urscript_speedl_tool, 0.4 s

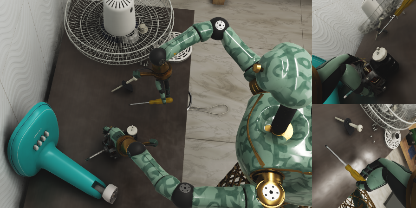R 74 1518 903, 15 76 -64, 16 62 77, 12, tips 12 26 104, 17 51 106, 4 51 105. L -87 1567 762, -12 99 12, 61 17 -78, 71, tips 3 1 103, 19 -84 106, 4 -81 105. Camera 1615, 3 86 50, 100 -3 0

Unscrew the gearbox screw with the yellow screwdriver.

speedl(in_tool([0.025, 0.030, 0.007, 0.32, -0.31, -0.55]), a=5) # right
rq_move(255) # right
set_thumb([0.000, 0.000, 0.000]) # right
set_index([0.000, 0.000, 0.000]) # right
set_middle([0.000, 0.000, 0.000]) # right
speedl(in_tool([0.000, 0.000, 0.000, 0.00, 0.00, 0.00]), a=5) # left
rq_move(78) # left
set_thumb([0.000, 0.000, 0.000]) # left
set_index([0.000, 0.000, 0.000]) # left
set_middle([0.000, 0.000, 0.000]) # left
